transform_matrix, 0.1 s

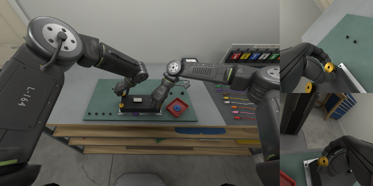R 454 -101 92, -1 0 -100, -69 73 0, 25, tips 13 20 105, 20 58 105, 5 57 105, -8 33 56, -18 33 50. L 532 96 92, 0 0 -100, -11 -99 0, 23, tips 13 -21 105, 20 -58 105, 6 -57 106, -8 -34 55, -18 -33 50. Base. Head 0 49. Camera 133 -1 558, 66 0 -75, 0 -100 0
right matrix: -0.728 -0.686 -0.006 0.454 -0.686 0.728 -0.001 -0.101 0.004 0.003 -1.000 0.092; gripper: 0.025; thumb: 0.013 0.020 0.105; index: 0.020 0.058 0.105; middle: 0.005 0.057 0.105; ring: -0.008 0.033 0.056; little: -0.018 0.033 0.050
left matrix: 0.994 -0.109 0.004 0.532 -0.109 -0.994 -0.004 0.096 0.005 0.003 -1.000 0.092; gripper: 0.023; thumb: 0.013 -0.021 0.105; index: 0.020 -0.058 0.105; middle: 0.006 -0.057 0.106; ring: -0.008 -0.034 0.055; little: -0.018 -0.033 0.050
base: 0.000 0.000 0.000
head: 0.001 0.850

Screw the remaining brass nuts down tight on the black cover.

right matrix: -0.795 -0.606 0.002 0.455 -0.606 0.795 0.000 -0.101 -0.002 -0.001 -1.000 0.091; gripper: 0.022; thumb: 0.013 0.019 0.105; index: 0.020 0.054 0.105; middle: 0.005 0.052 0.105; little: -0.017 0.032 0.050
left matrix: 0.977 -0.212 0.003 0.532 -0.212 -0.977 -0.003 0.097 0.004 0.003 -1.000 0.091; gripper: 0.017; thumb: 0.013 -0.025 0.105; index: 0.020 -0.055 0.105; middle: 0.006 -0.056 0.105; ring: -0.008 -0.033 0.055; little: -0.017 -0.033 0.050
head: 0.000 0.850
